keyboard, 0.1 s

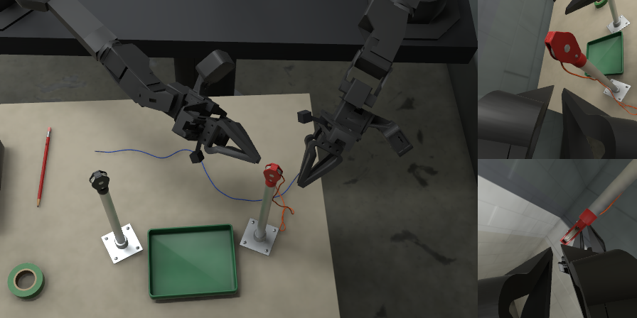R 58 866 440, 79 -12 -59, 43 80 41, 12. L 141 900 417, -44 58 -68, 3 77 64, 12. Camera 1178, 4 89 45, 100 -4 0

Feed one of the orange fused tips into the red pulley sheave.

-
